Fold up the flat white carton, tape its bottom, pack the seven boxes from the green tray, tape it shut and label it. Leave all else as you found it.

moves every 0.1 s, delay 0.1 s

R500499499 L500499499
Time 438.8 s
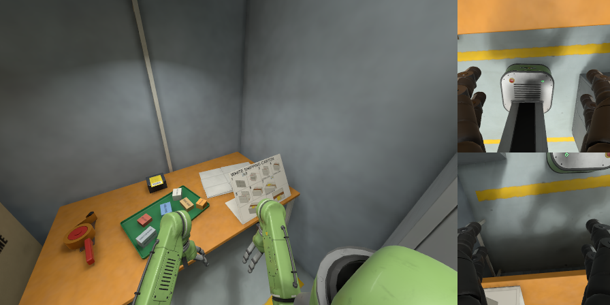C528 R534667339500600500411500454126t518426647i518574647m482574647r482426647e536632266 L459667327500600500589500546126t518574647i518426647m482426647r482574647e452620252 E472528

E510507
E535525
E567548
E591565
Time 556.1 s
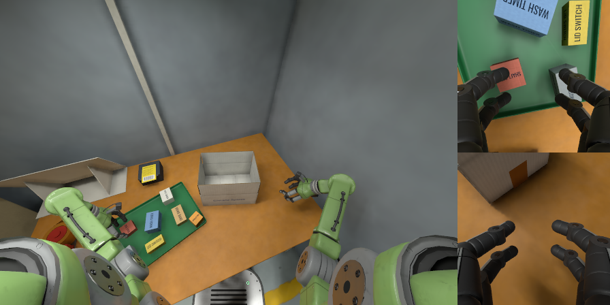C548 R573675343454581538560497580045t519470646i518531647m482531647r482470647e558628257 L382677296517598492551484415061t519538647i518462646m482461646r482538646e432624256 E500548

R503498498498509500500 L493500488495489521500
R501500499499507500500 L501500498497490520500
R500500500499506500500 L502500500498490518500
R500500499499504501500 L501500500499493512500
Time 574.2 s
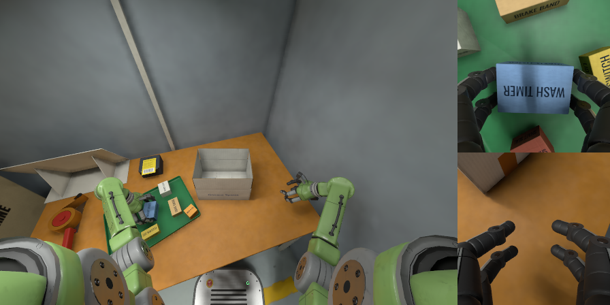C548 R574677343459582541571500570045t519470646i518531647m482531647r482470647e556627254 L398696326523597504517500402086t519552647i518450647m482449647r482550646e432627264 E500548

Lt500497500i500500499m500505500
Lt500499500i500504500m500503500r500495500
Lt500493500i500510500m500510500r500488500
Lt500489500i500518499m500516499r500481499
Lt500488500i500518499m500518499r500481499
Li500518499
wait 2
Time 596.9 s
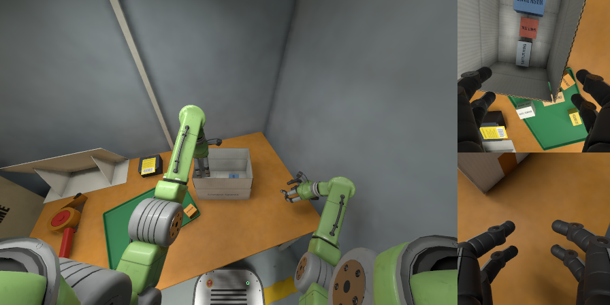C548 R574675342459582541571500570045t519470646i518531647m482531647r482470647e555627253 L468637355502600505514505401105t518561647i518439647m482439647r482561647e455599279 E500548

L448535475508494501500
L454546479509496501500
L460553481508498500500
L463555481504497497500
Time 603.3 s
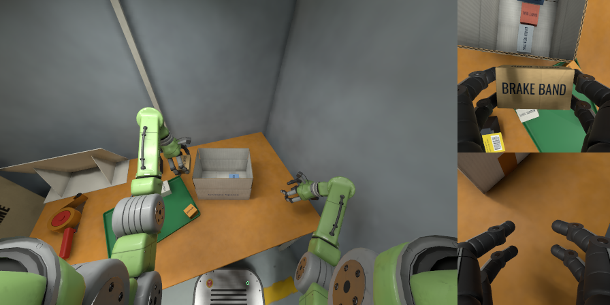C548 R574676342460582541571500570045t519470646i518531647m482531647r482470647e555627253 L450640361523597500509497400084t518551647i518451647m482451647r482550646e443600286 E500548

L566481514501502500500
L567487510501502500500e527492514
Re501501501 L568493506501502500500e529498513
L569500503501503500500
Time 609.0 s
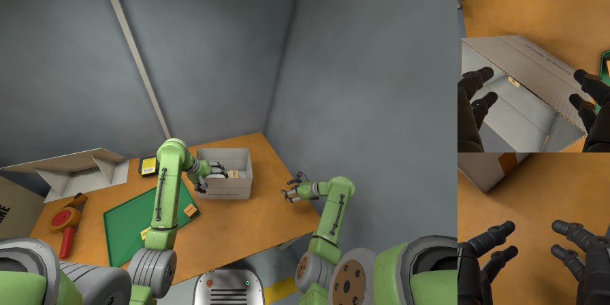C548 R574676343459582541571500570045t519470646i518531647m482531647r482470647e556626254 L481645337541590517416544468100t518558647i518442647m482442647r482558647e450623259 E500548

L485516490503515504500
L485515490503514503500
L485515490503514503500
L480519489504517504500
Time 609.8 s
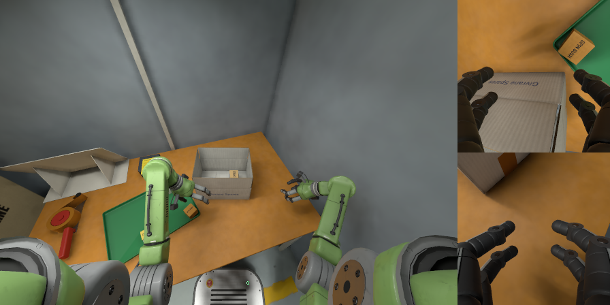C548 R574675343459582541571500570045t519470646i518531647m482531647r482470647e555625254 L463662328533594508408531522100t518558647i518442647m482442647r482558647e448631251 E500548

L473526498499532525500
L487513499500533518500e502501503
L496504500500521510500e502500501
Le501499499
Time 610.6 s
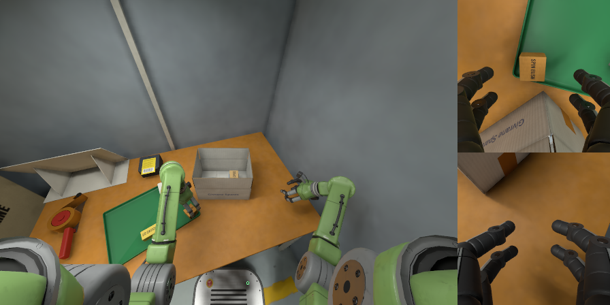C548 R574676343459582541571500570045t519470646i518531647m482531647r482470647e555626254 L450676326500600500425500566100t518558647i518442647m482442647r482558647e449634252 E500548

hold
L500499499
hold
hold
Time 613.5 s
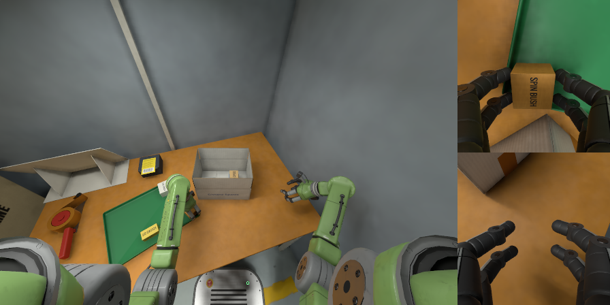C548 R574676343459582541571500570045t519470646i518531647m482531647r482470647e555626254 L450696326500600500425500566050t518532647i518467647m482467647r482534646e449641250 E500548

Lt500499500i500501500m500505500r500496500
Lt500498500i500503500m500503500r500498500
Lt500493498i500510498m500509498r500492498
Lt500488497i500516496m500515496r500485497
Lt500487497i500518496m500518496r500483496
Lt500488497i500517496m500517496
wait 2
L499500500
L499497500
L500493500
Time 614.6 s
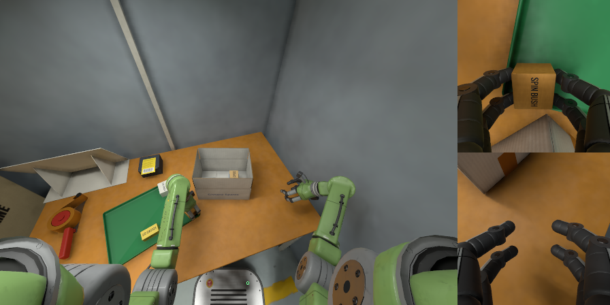C548 R574676343459582541571500570045t519470646i518531647m482531647r482470647e555626254 L450696326500600500425500566044t518530646i518469646m482470646r482530646e449641250 E500548

L500481500
L500466499
L496451500503505502500
L491442501509514506500
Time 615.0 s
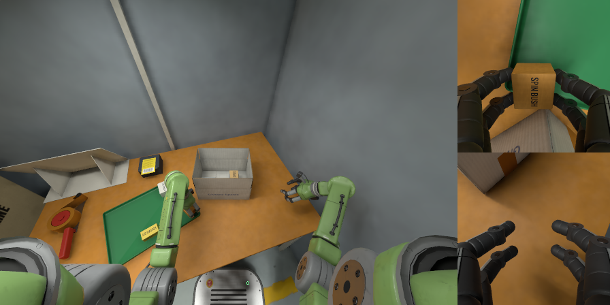C548 R574676343459582541571500570045t519470646i518531647m482531647r482470647e556626253 L450688326500600500425500566044t518530646i518469646m482470646r482530646e449639250 E500548

L485439502514520510500
L481439504517521514500
L483441509518520514500
L490443518516520511500
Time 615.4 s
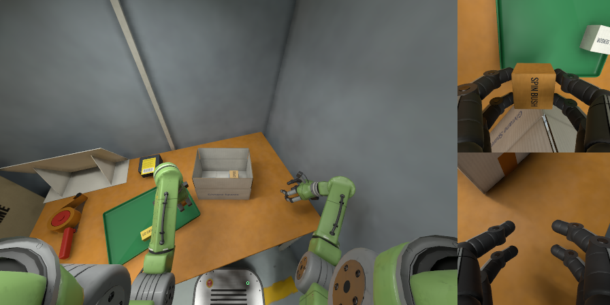C548 R574676343459582541571500570045t519470646i518531647m482531647r482470647e555626254 L444664329489598519445478580044t518530646i518469646m482470646r482530646e449636247 E500548

Re500499500 L501448528512519506500e501499528
L512454537508517501500e501489541
Re500504500 L522461543503515496500
L528467546500513493500
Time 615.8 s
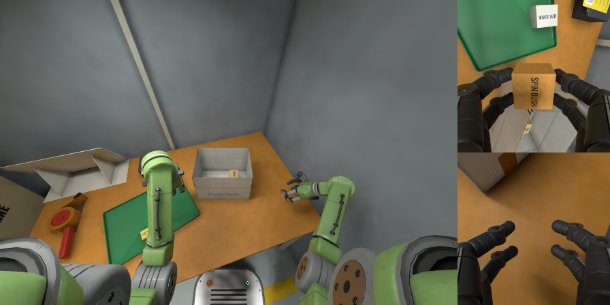C548 R574676343459582541571500570045t519470646i518531647m482531647r482470647e556625254 L444642340489591540470458586044t518530646i518469646m482470646r482530646e449635256 E500548

L534474545497512492500
L539476543495511492500
L546481537491510495500
L554488529486509499500
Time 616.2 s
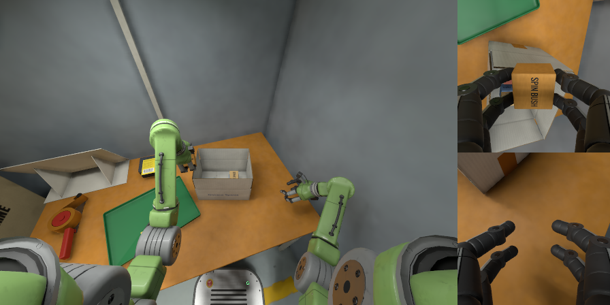C548 R574676343459582541571500570045t519470646i518531647m482531647r482470647e555628253 L458631359505593537483465592044t518530646i518469646m482470646r482530646e451622277 E500548

L559498518480508503500
L560509508477508507500
L548526500480507507500
L527545497489505504500
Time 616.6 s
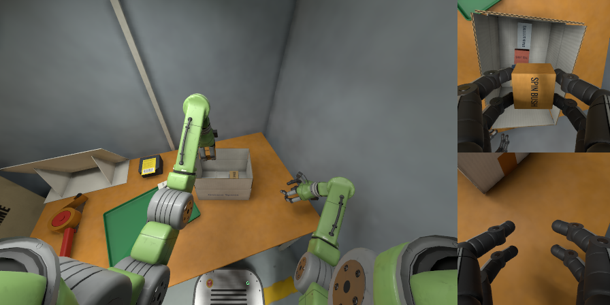C548 R574676342460582541571500570045t519470646i518531647m482531647r482470647e555628253 L481630367504599510495490599044t518530646i518469646m482470646r482530646e462602294 E500548

L509559497496502501500
L500564497
L498564497
L498564497
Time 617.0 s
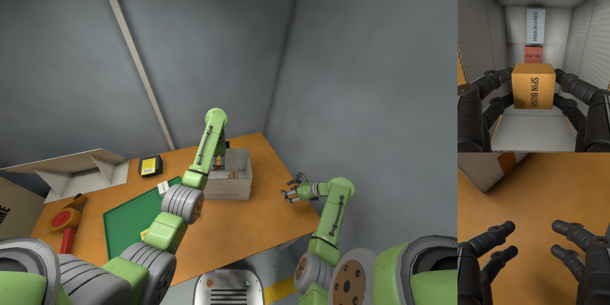C548 R574676342459582541571500570045t519470646i518531647m482531647r482470647e555627253 L488651367500600499501501600044t518530646i518469646m482470646r482530646e465611296 E500548

L499564498501500500500
L499564498
L499555498
L499539498
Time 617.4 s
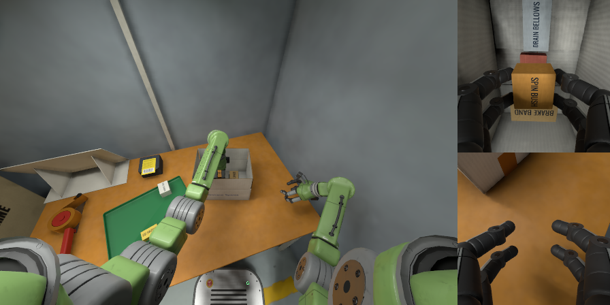C548 R574676342459582541571500570045t519470646i518531647m482531647r482470647e555627253 L488678367500600499501501600044t518530646i518469646m482470646r482530646e465624294 E500548

L499524497
L499514497
L499507498
L499502499
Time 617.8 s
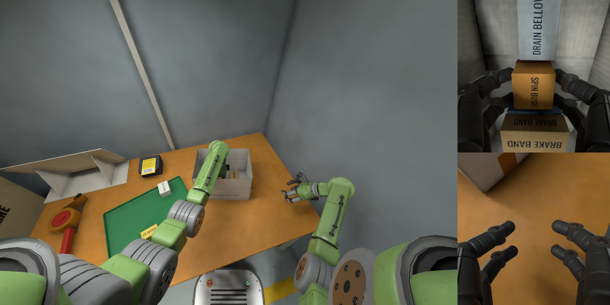C548 R574676342459582541571500570045t519470646i518531647m482531647r482470647e555627253 L488689366500600500501500600044t518530646i518469646m482470646r482530646e465627293 E500548

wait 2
Lt500494498i500508498m500508498r500492498
Lt500501500i500501500m500501500r500499500
Li500499500m500499500r500501500
Lt500501500i500498500m500499500r500501500
Lt500501500i500498500m500498500r500502500
Lt500502500i500498500m500498500r500502500
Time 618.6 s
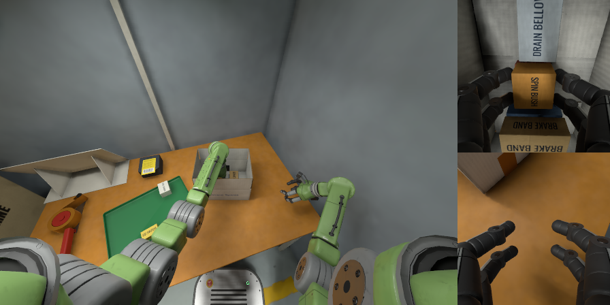C548 R574676342459582541571500570045t519470646i518531647m482531647r482470647e555627253 L488690366500600500501500600049t518532647i518467647m482468647r482532646e464628293 E500548

Lt500509500i500492500m500492500r500508500
Lt500514500i500487500m500487500r500513500
Lt500516500i500485500m500484500r500515500
Lt500510500m500489500r500511500
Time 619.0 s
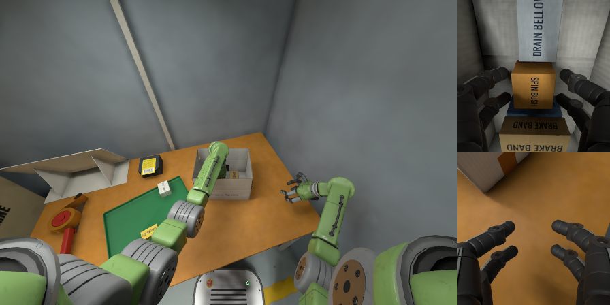C548 R574676342459582541571500570045t519470646i518531647m482531647r482470647e555627253 L488690366500600500501500600068t518542647i518458647m482459647r482541647e464628293 E500548

hold
hold
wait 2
L499495499
L499489499
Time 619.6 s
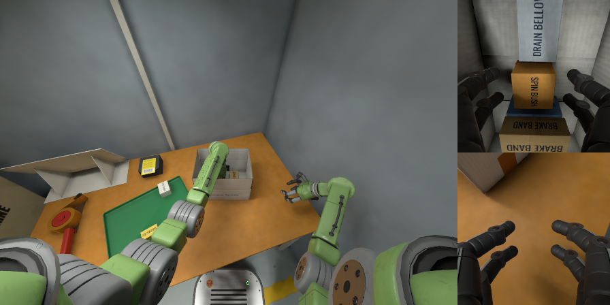C548 R574676342459582541571500570045t519470646i518531647m482531647r482470647e555627253 L488690366500600500501500600083t518549647i518450647m482451647r482549646e464628293 E500548

L499478499
L500464499
L500454499
L500450499
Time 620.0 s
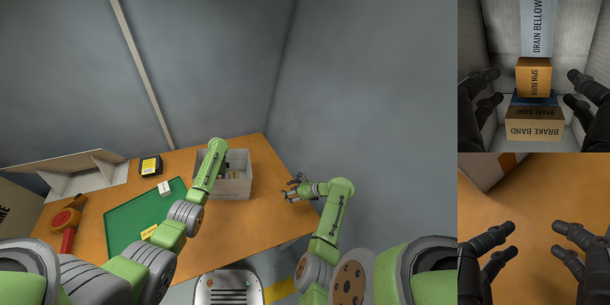C548 R574676342459582541571500570045t519470646i518531647m482531647r482470647e555627253 L488682366500600500501500600083t518549647i518450647m482451647r482549646e464626293 E500548

L499451499
L499450499
L499449499
L499447499
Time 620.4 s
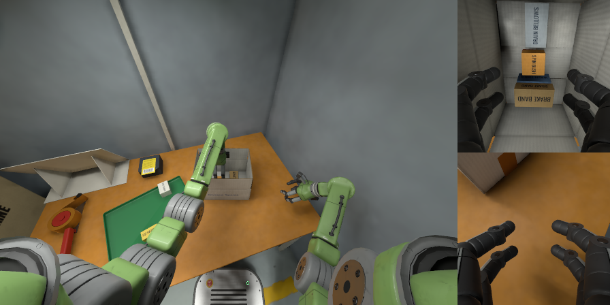C548 R574676342459582541571500570045t519470646i518531647m482531647r482470647e555627253 L488661366500600501501499600083t518549647i518450647m482451647r482549646e465618295 E500548

L487451500502497497500
L467460501506491491500
L447475502510486486500
L434488502512485484500
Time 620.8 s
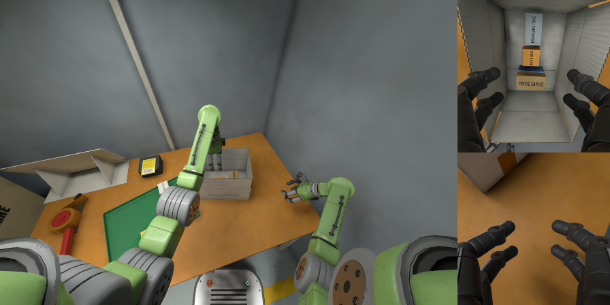C548 R574677342459582541571501570045t519470646i518531647m482531647r482470647e555627253 L482642367506600505495495600083t518549647i518450647m482451647r482549646e461608294 E500548

L429501501510486486500
L430510500506487489500
L434520497500490495500
L440530493493493502500
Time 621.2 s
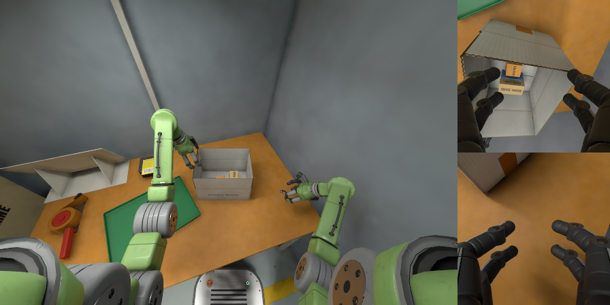C548 R574676343459582541571500570045t519470646i518531647m482531647r482470647e556628254 L456640369523595521473485595083t518549647i518450647m482451647r482549646e446616287 E500548

L445536490489496506500
L447540487488497508500
L448543486491498506500
L448544485496498503500
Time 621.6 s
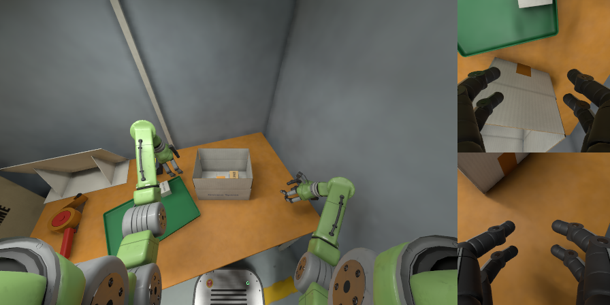C548 R574676342459582541571500570045t519470646i518531647m482531647r482470647e555627253 L431655365517598511466496594083t518549647i518450647m482451647r482549646e437618287 E500548

L451542485499495499500
L456538486501490495500
L468528490502489495500
L485513495502493498500
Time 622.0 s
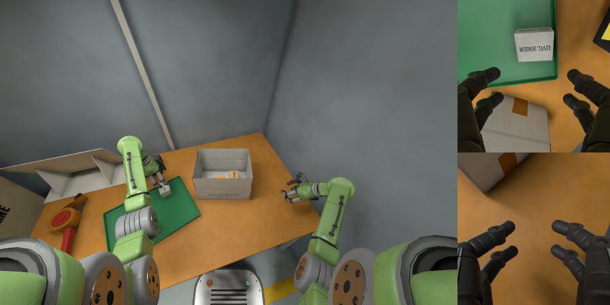C548 R574676342459582541571500570045t519470646i518531647m482531647r482470647e556627253 L411672360519598508459500591083t518549647i518450647m482451647r482549646e430625285 E500548

L497502498501498500500
hold
hold
hold
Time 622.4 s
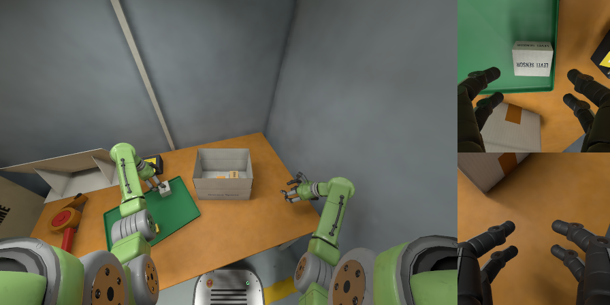C548 R574676342459582541571500570045t519470646i518531647m482531647r482470647e556627253 L407676359520597510454500589083t518549647i518450647m482451647r482549646e428627284 E500548

hold
L501499500
L502499500
hold
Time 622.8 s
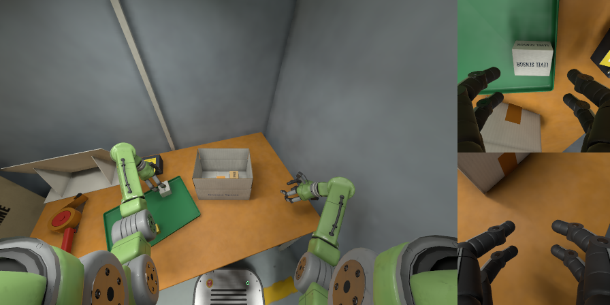C548 R574676342459582541571500570045t519470646i518531647m482531647r482470647e556627253 L407676359520597510454500589083t518549647i518450647m482451647r482549646e428627284 E500548

hold
hold
L500515499
L501530499
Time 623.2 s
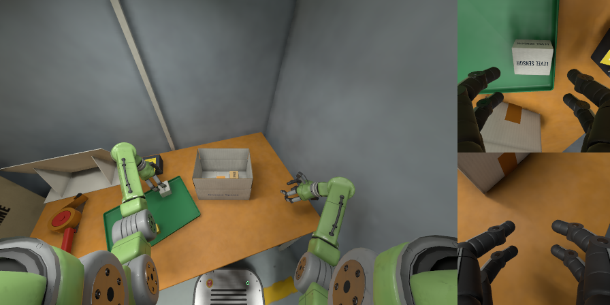C548 R574676342459582541571500570045t519470646i518531647m482531647r482470647e556627253 L407676359520597510454500589083t518549647i518450647m482451647r482549646e428627284 E500548

L501538499
L501536499
L500530499
L501522498
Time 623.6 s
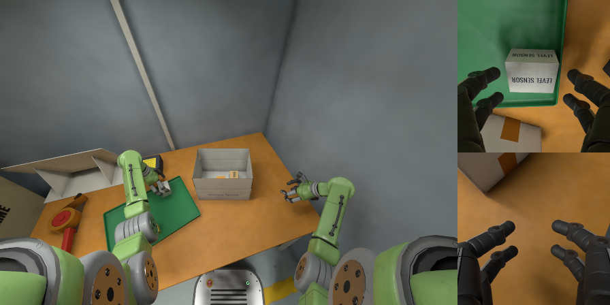C548 R574676342459582541571500570045t519470646i518531647m482531647r482470647e556627253 L408690359520597510454501589083t518549647i518450647m482451647r482549646e429631283 E500548

L500510499
L501503499
L500499499
hold
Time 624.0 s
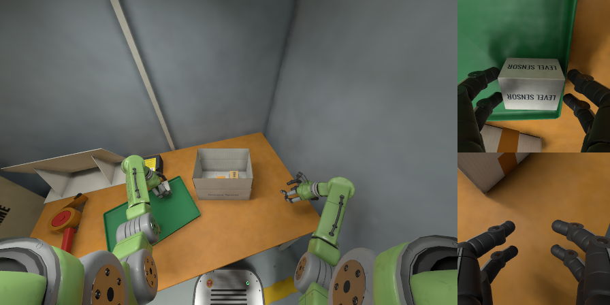C548 R574676342459582541571500570045t519470646i518531647m482531647r482470647e556627253 L408696359520597510454500589083t518549647i518450647m482451647r482549646e429632283 E500548

hold
hold
Lt500494500i500505500m500505500r500495500
hold
Li500505500r500495500
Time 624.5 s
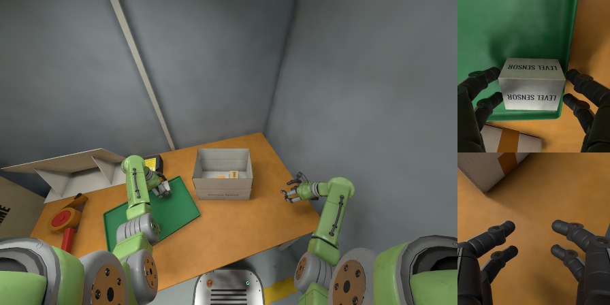C548 R574676342459582541571500570045t519470646i518531647m482531647r482470647e556627253 L408696359520597510454500589079t518547647i518452647m482452647r482548646e429632283 E500548

Li500505500m500505500r500495500
Li500505500m500505500r500495500
Lt500498500i500505500m500505500r500495500
Lt500496500i500505500m500505500r500495500
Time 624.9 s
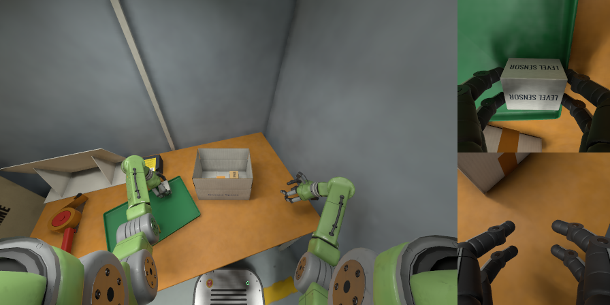C548 R574676342459582541571500570045t519470646i518531647m482531647r482470647e556627253 L408696359520597510454500589070t518544647i518458647m482458647r482542646e429632283 E500548

Lt500495500i500501500m500499500r500499500
Lt500499500i500502500m500502500r500498500
Lt500495499i500509499m500509499r500491499
Lt500491499i500517498m500517498r500485498
Lt500488498i500519497m500520497r500481497
Lm500518497
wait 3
L500497500
L500492500
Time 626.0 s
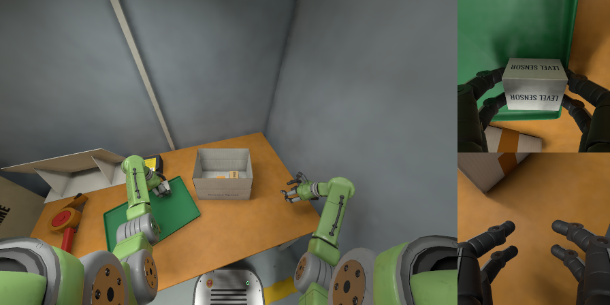C548 R574676342459582541571500570045t519470646i518531647m482531647r482470647e556627253 L408696359520597510454500589064t518541646i518461646m482461646r482540646e429632283 E500548

L500480499
L501464499
L507451502499494500500
L520446508497485499500
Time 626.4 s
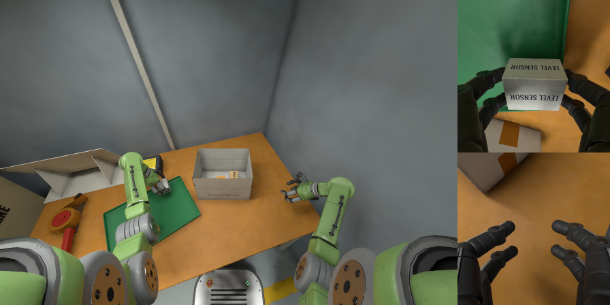C548 R574676342459582541571500570045t519470646i518531647m482531647r482470647e556627253 L408688359520597511453500589064t518541646i518461646m482461646r482540646e429630283 E500548

L532446514495480499500
L540448517494479498500
L542449517496480498500
L541448516499481498500
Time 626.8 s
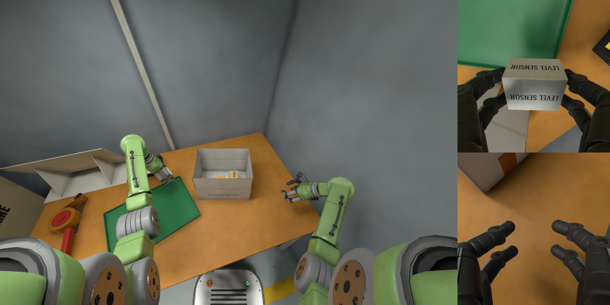C548 R574676343460582541571500570045t519470646i518531647m482531647r482470647e556627253 L419667364518598510433505574064t518541646i518461646m482461646r482540646e433622287 E500548

L540447514502481498500
L539447512505482498500
L543452512505482499500
L550461514503482500500
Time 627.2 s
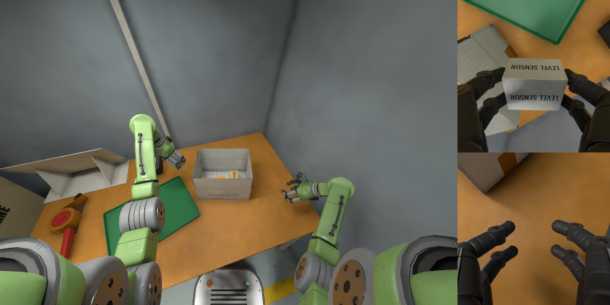C548 R574676342459582541571500570045t519470646i518531647m482531647r482470647e555627253 L435645370516597517416505553064t518541646i518461646m482461646r482540646e439612289 E500548

L557473516501482501500
L561482518499482502500
L563490518498480502500
L564496518498478502500e535486519
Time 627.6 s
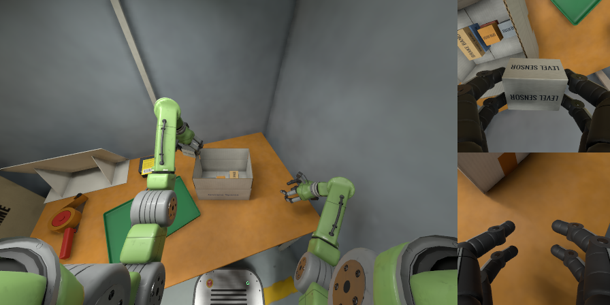C548 R574676343460582541571500570045t519470646i518531647m482531647r482470647e555627253 L458633377509597523405502530064t518541646i518461646m482461646r482540646e450604293 E500548

Re500501501 L551512513500480501500e529498515
L529536507501486500500
L509553501501493499500
L499556498
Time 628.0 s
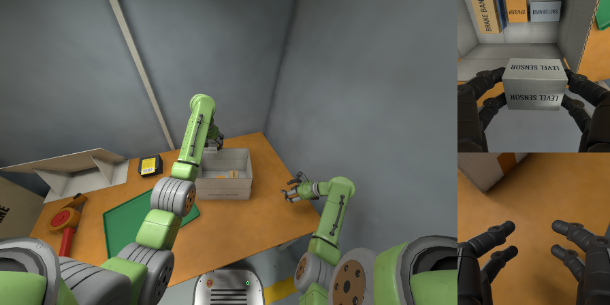C548 R574676342459582541571500570045t519470646i518531647m482531647r482470647e555627253 L478637383500598522400500503064t518541646i518461646m482461646r482540646e461602298 E500548

L496554498
L497554499500500500500
L498554499
L498554499
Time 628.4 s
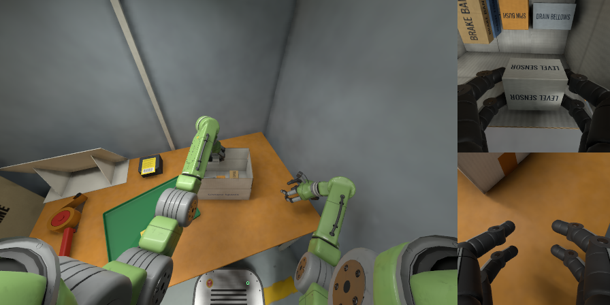C548 R574675342459582541571500570045t519470646i518531647m482531647r482470647e556627253 L479660383500598522400500501064t518541646i518461646m482461646r482540646e461613296 E500548

L498553498
L498553498
L498546498
L497535498
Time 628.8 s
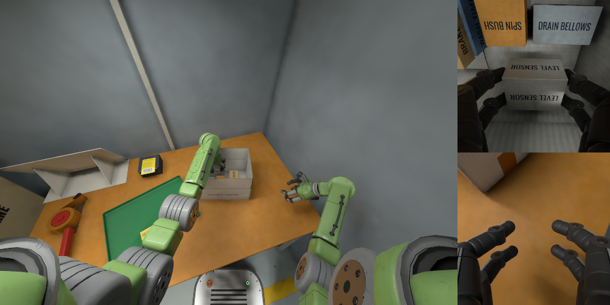C548 R574676342459582541571500570045t519470646i518531647m482531647r482470647e555627253 L479682383500598522400500501064t518541646i518461646m482461646r482540646e461620294 E500548

L497522498
L498512499
L499505499
hold
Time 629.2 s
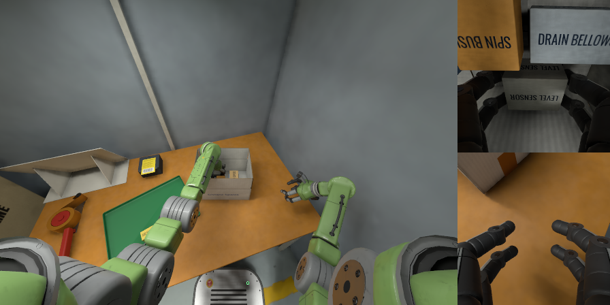C548 R574676342459582541571500570045t519470646i518531647m482531647r482470647e555627253 L479693383500598522400500501064t518541646i518461646m482461646r482540646e461623294 E500548

hold
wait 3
L499499499
L498499498
hold
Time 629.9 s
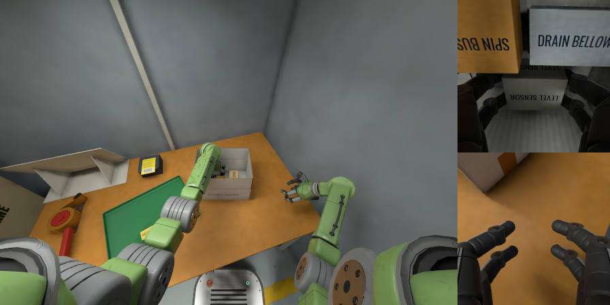C548 R574676342459582541571500570045t519470646i518531647m482531647r482470647e555627253 L479694383500598522400500501064t518541646i518461646m482461646r482540646e461623294 E500548

L499499499
hold
hold
hold
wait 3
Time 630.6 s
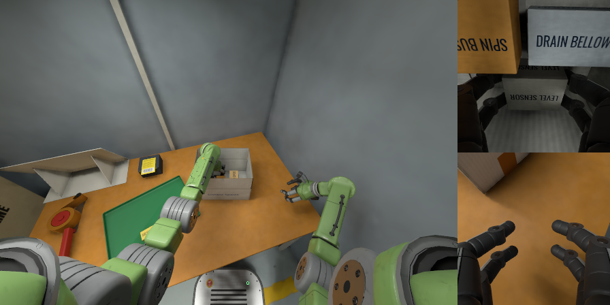C548 R574676342459582541571500570045t519470646i518531647m482531647r482470647e555627253 L478694383500598522400500501065t518541646i518460646m482460647r482541646e461623294 E500548

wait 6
Lt500494499i500509499m500509499r500490499
Lt500499500i500501500m500501500r500499500
Lt500501500i500499500m500499500r500501500
Lt500501500i500499500m500499500r500501500
Lt500502500i500499500m500499500r500502500
Lt500502500i500498500m500498500r500502500
Lt500506500i500493500m500493500r500506500
hold
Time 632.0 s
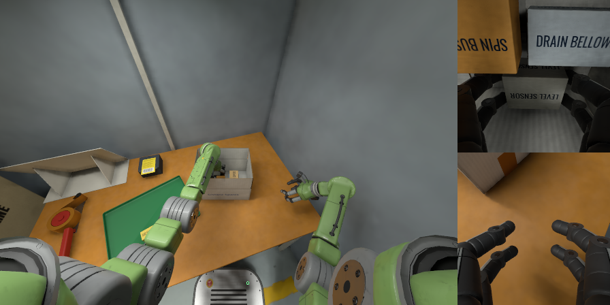C548 R574676342459582541571500570045t519470646i518531647m482531647r482470647e555627253 L478694383500598522400500501070t518544646i518458646m482458647r482544646e461623294 E500548

Lt500503500i500495500m500495500r500504500
Lr500501500
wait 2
L499496499
L499490499
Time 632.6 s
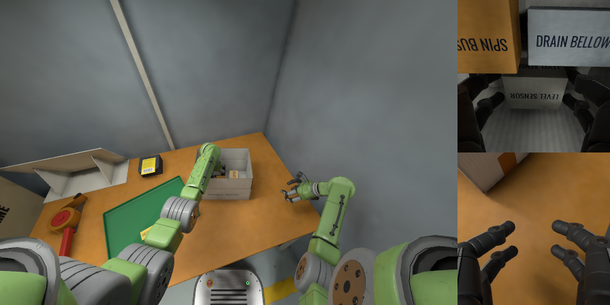C548 R574676342459582541571500570045t519470646i518531647m482531647r482470647e555627253 L478694383500598522400500501080t518548646i518452646m482452647r482548646e461623294 E500548

L499478499
L500461499
L500448499
L500444499
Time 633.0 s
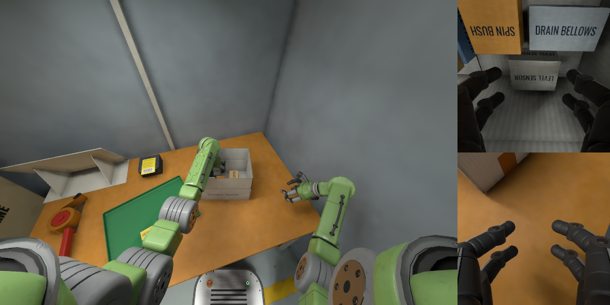C548 R574676342459582541571500570045t519470646i518531647m482531647r482470647e555627253 L478682383500597523400500501080t518548646i518452646m482452647r482548646e460621293 E500548

L499444499
L499444499
L499444499
L499444499
